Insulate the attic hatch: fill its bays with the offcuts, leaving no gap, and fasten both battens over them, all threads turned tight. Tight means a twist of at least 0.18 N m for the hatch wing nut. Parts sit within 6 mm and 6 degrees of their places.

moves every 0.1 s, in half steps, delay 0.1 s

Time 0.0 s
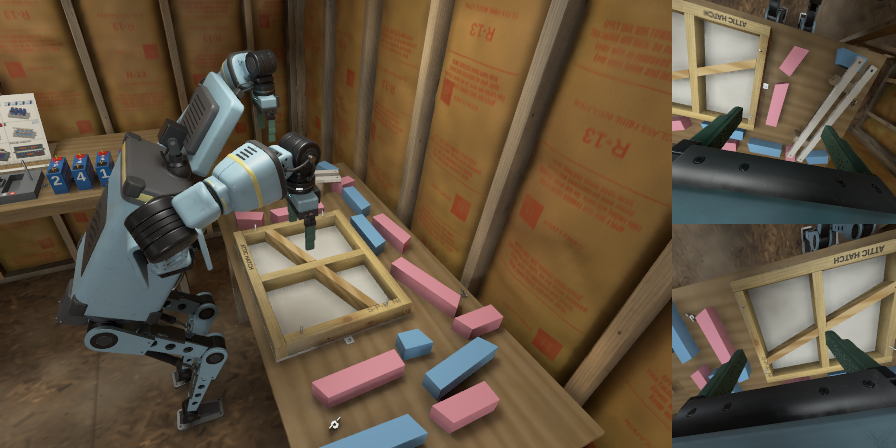C537 R482645430500600500458500591110e424608384 L447627537500600499459501591110e395610581

hold
R500494500 L500496500
R498482499e509496491 L498482499e495482497
R498466499e511484485 L496464498e492462494
R498454499501500498500e509472491 L496452498501500498500e491452491
R498446499e505466498 L500446500e493454486
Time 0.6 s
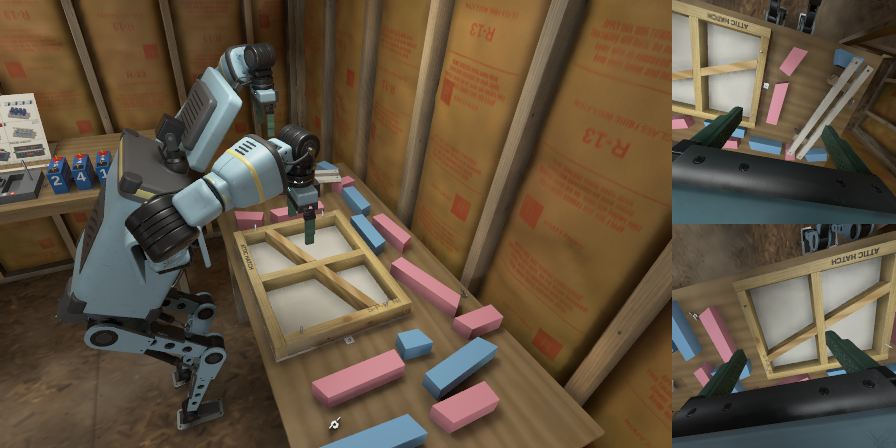C537 R482639430501600500458500591110e426607383 L446621537501600499459501591110e394605580

R500452500e504464500 L500450500e494458488
R500458500e503464499 L500456500e495458491
R500460500e503464499 L500460500e494460493
R500458500e503462499 L500460500e494460493
R500462500e503462499 L500462500e495460496
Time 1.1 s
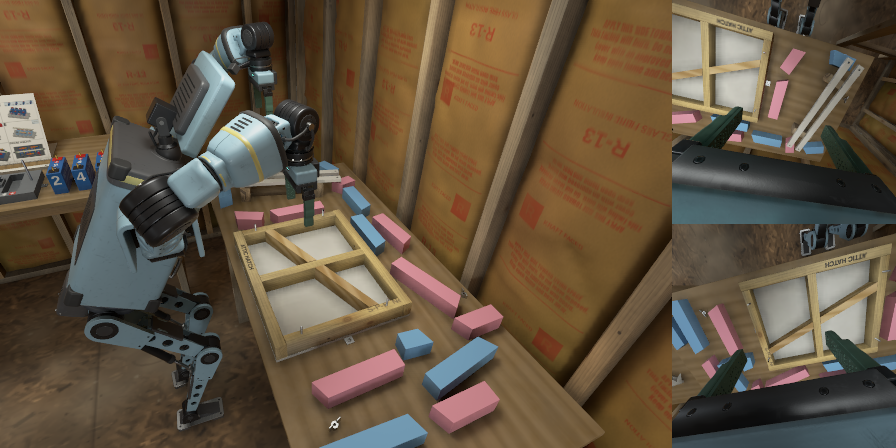C537 R481628430501600500458500591110e427597383 L446609537501600499459501591110e392593577

R502464501e503462499 L502464501e497460496
R504474502e506464496 L504474502e496464503
R504490502499500502500e508480497 L505492503499500502500e500480504
R502502501
hold
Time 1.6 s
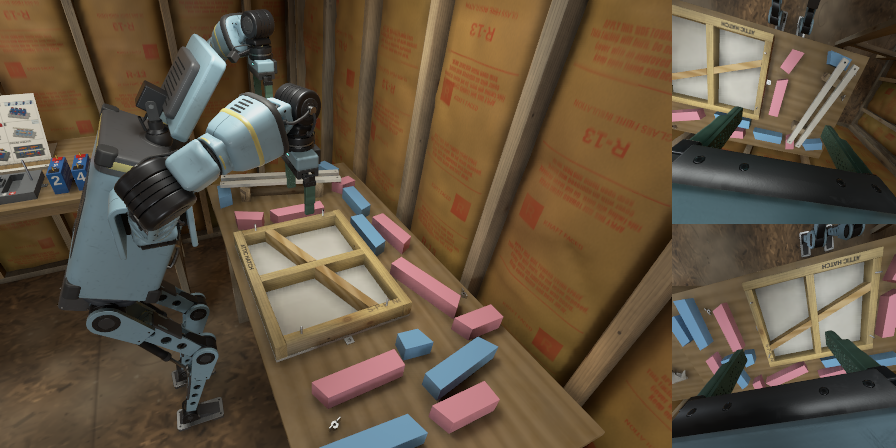C537 R482620430500600500458500591110e428588382 L447602537500600499459501591110e392584577

hold
hold
R501502498503502499460 L498504504500500500460
R504506495504504497460 L497510512500500500460
R505512489504508495461 L493518519500500500460
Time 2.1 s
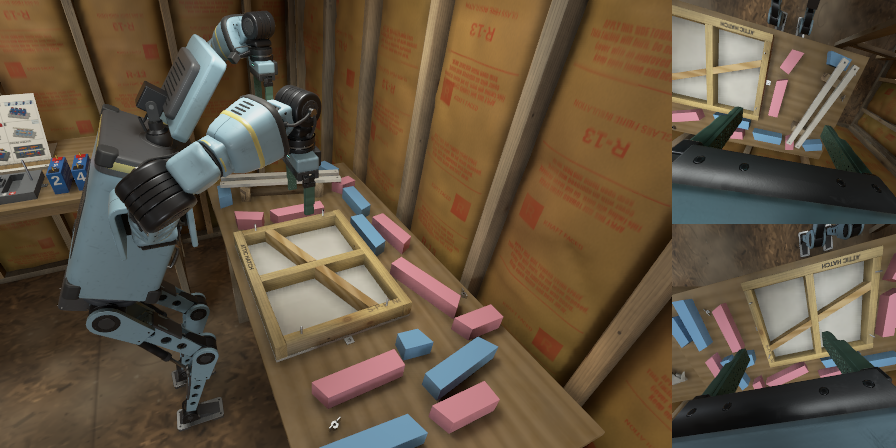C537 R482621430501600501459499591094e428589382 L447602538500600499459501591102e392585577

R506516487507512494500 L489526528500500500469
R508524484510516494500 L484538539
R513532477512518493500 L481548549
R515542474516522490500 L480556557
R518550471519526487500 L478562560e466530568
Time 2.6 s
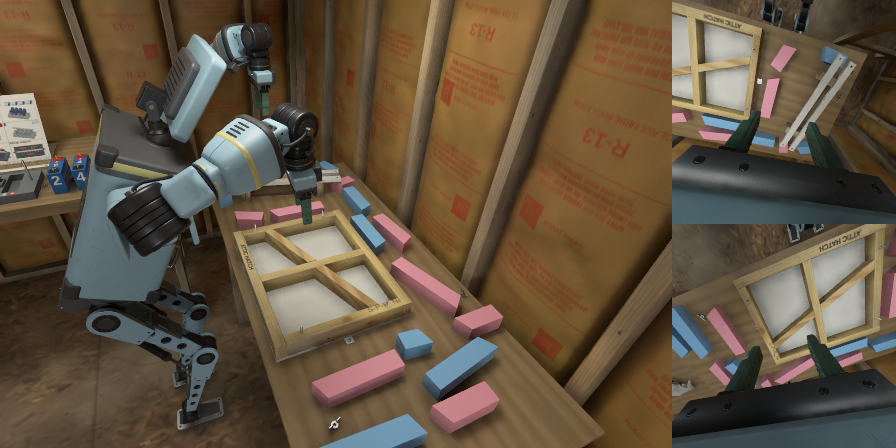C537 R485627426508599509471493596063e426595374 L443612548500600499459501591064e388589590

R519558469523526489500 L477564562e463530564
R520562472525524490500 L478560560
R517552482521516492500 L481548549
R511538492515508496500 L488534534
R506530496510504498500 L490526526
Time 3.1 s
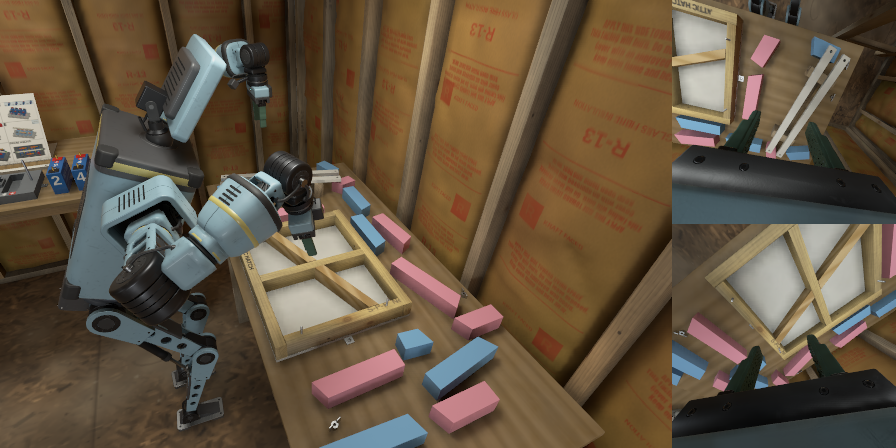C537 R489641420520595526488476596063e426621360 L438627562500600499459501591064e379598606

R507528499510502498500e504548491 L491524524
R507530499512502499500e481514489 L489526528
R507542503515498501500 L484542543
R507554512518492504500 L479558559
R508562526515484510500 L476564564
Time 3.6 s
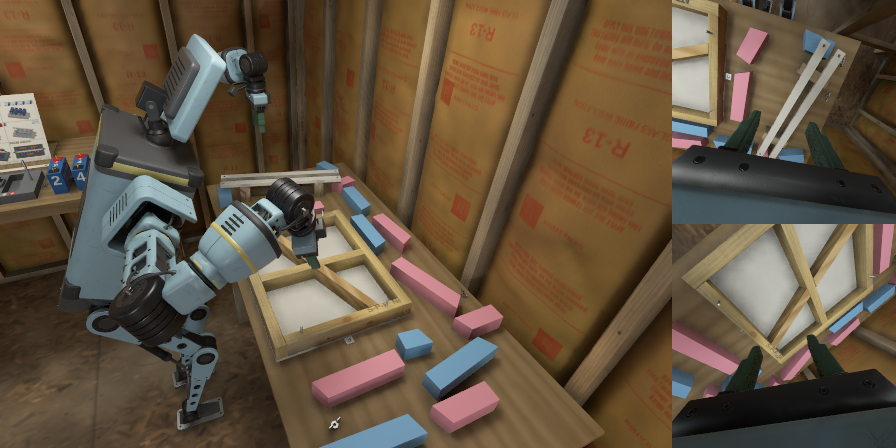C537 R492652421520590539488463592063e424630357 L434637572500600499459501591064e374604613

R507560537512478512500 L476564564e453540538
R504560548502472514500 L478564565502500501500e451538534
R500556555491468514500 L476564564e454542531
R500552562481470511500 L476564564e453544529
R500548562474474508500e599594580 L476566564e453542524
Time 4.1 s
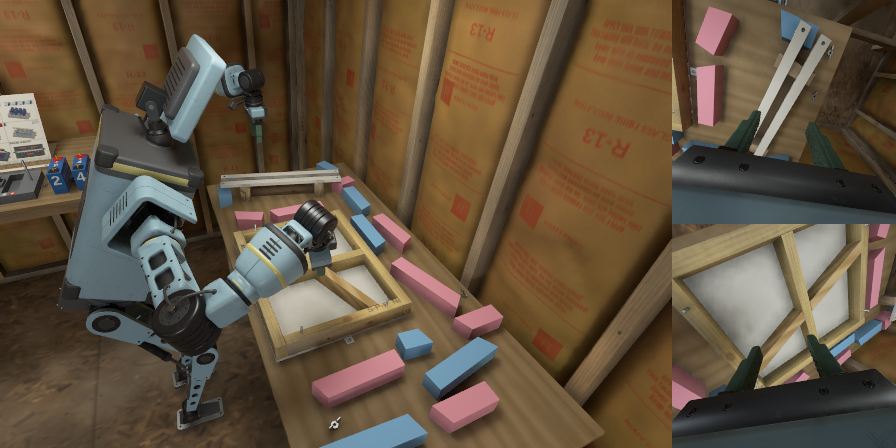C537 R493667433499590543471459586063e436644361 L428655590500600500459500591064e362615624

R502538556468480503500e581548576 L476564564
R502530547465486499500e563514563 L476562564
R502526538467492495500e549500552 L477558558
R503522532472496493500e539496545 L481552551
R504516524477498493500e529492536 L485542541
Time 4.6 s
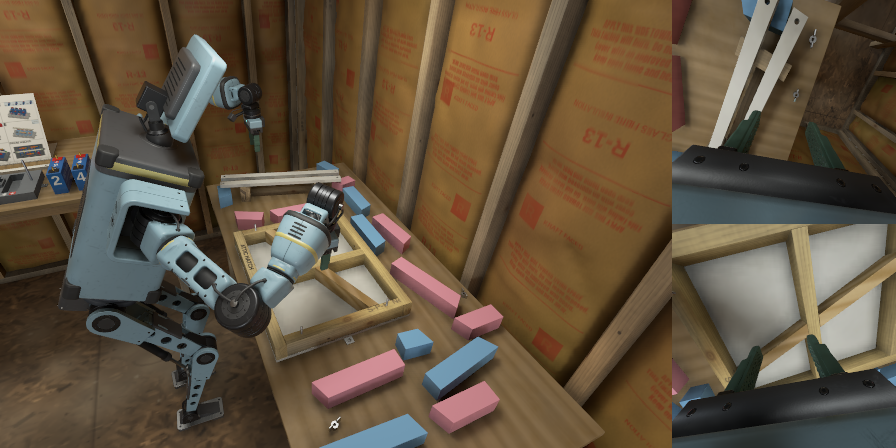C537 R494676447496599514459486590063e457657380 L422671607500600499459501591064e350626629

R503512517480500495500e521492525 L489534532
R501506512486500496500e517492521 L492522523
R501504507493500497500e508494511 L494512513
R501502503 L497504505
hold
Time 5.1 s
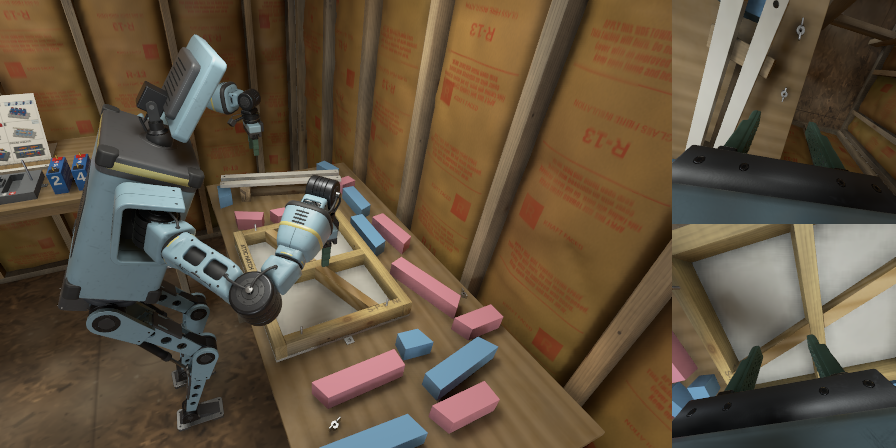C537 R494678450500600500458500591063e462655386 L420678614500600500459500591064e344631630

hold
hold
E498502
E486512
E468527
E459536
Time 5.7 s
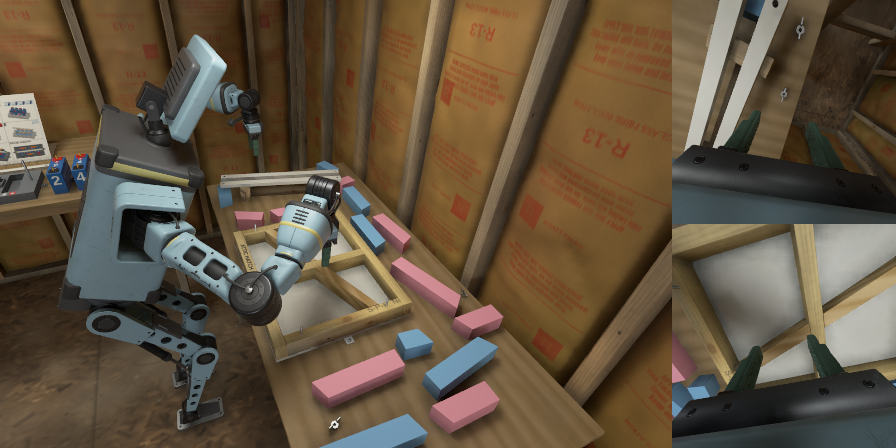C537 R494678450500600501458500591063e462655386 L420678614500600500458500591064e344631630

E466529
hold
hold
hold
hold
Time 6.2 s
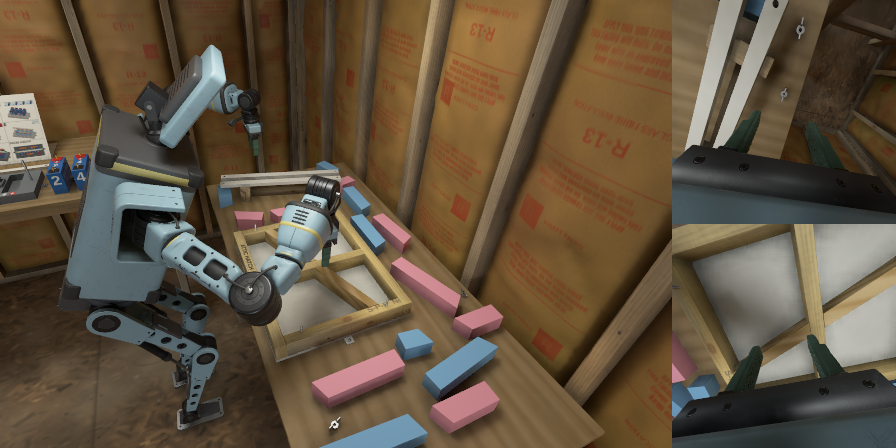C537 R494678450500600501458499591063e462655386 L420678614500600500458500591064e344631630

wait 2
E502500
E512500
E528500
E538500
E531500
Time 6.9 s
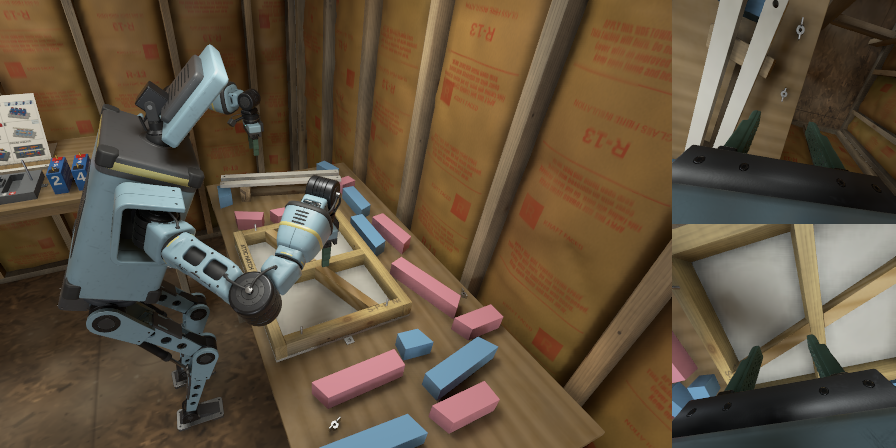C537 R494678450500600501458499591063e462655386 L420678614500600500458500591064e344631630

hold
hold
hold
hold
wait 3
B501497502
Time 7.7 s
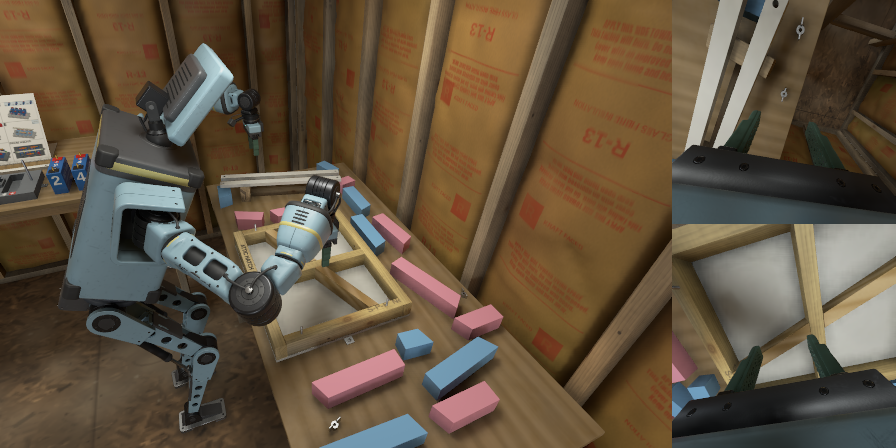C537 R494678450500600501458499591063e462655386 L420678614500600500458500591064e344631630

B504492506
B508487511
B512481515
B515476518
B517472521
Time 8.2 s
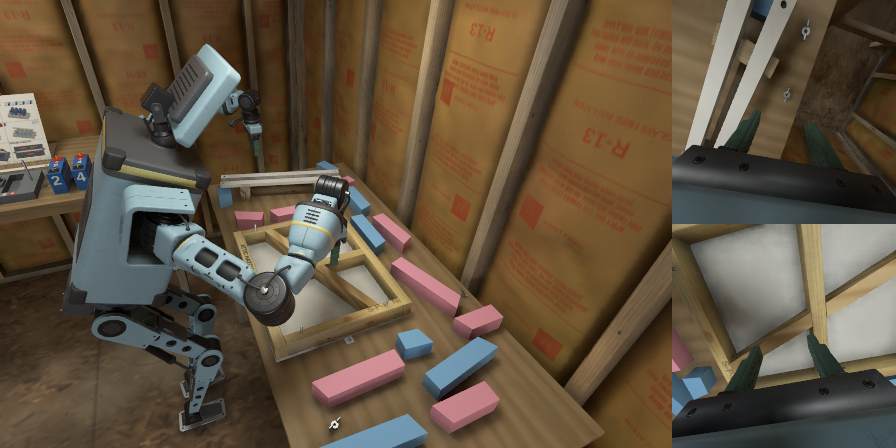C537 R502678451500600501455500589063e470655386 L421678612500600500455500589064e345631627

B518469524
B519466527
B521465528
B521465527
B521466526
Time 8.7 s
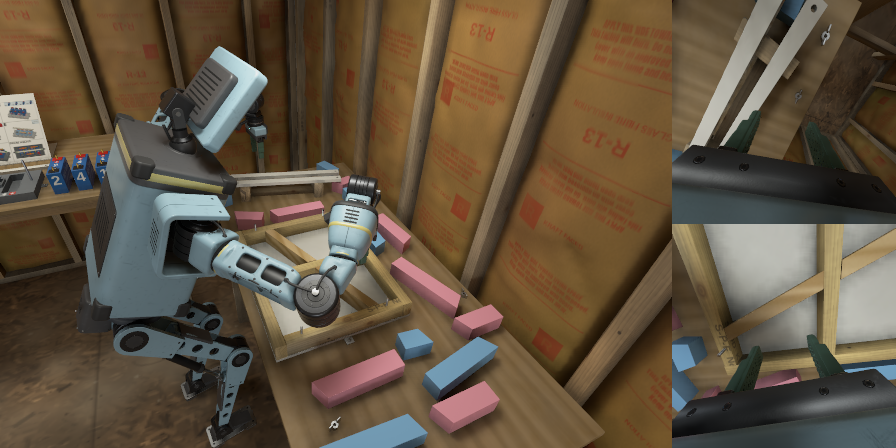C537 R519678453500600501447500585063e495655386 L425678606500600500448500585064e348631614

B519468525
B518470524
B516474521
B513478517
B509483513
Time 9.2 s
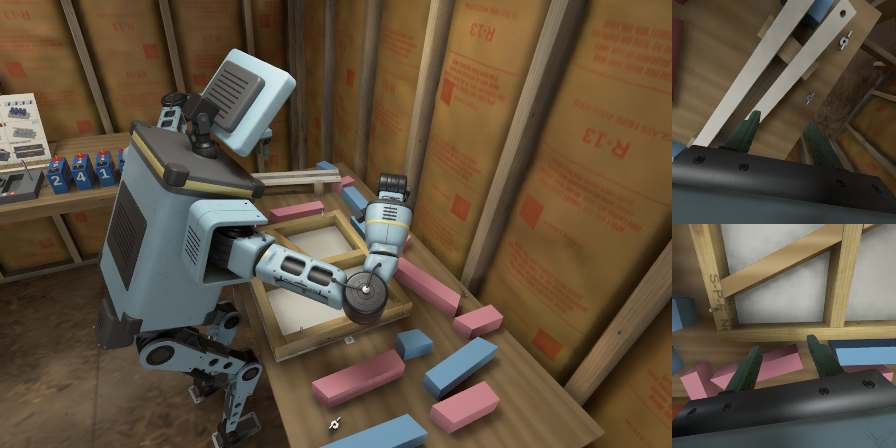C537 R540678458500600501439499579063e520655389 L431678601500600500439500580064e353631602

B506489509
R497498500 B503495504
hold
hold
hold
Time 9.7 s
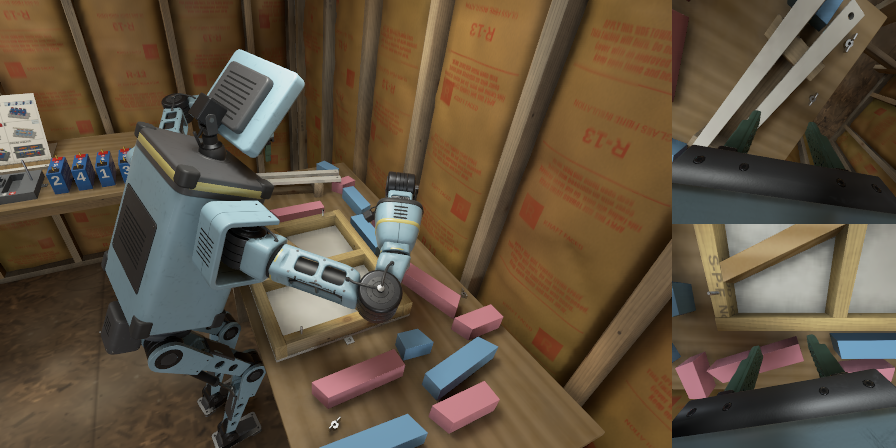C537 R544678460500600501438499578063e528655390 L432678600500600500438500578064e355631599

hold
hold
hold
hold
R503500510500508500500e503492505
R507502521500518500500e508484516
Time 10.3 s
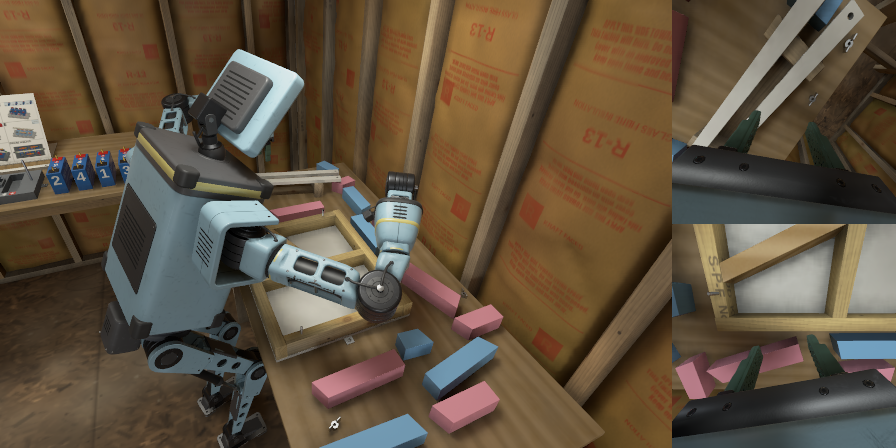C537 R544678460500600501438500578063e528655390 L432678600500600500438500578064e355631599

R512502540500534500500e512476527
R517504559500550500500e515468540
R524504580500568500500e519466563
R530506595501580498500e520474582
R531508603501586498500e517476595
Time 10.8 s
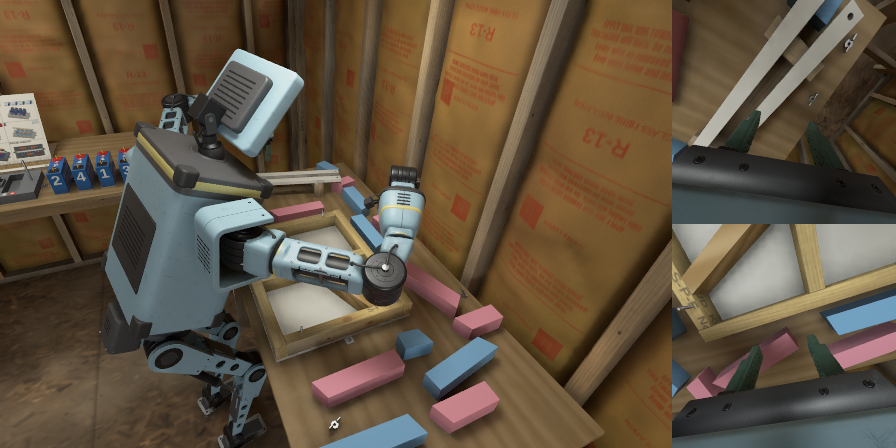C537 R547679473500600501472499596063e532648400 L432678600500600500438500578064e355630599

R531506603500588500500e510480600
R531504603501590498500e504488605
R531508603501590498500e497494610
R528508596500582500500e488496603
R526508584500572500500e484492597
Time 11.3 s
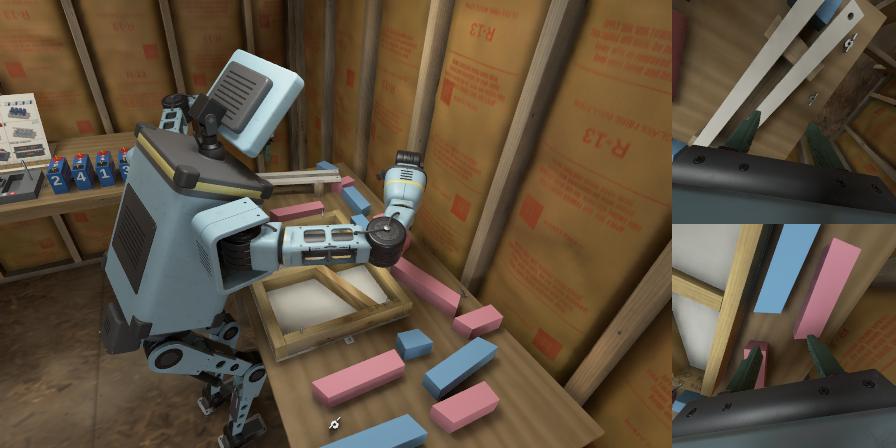C537 R555680498501600501544498590063e533644427 L432678600500600500438500578064e355631599

R519520563501554498500
R512536543501536498500
R507538521500520500500
R502532507
R502518501
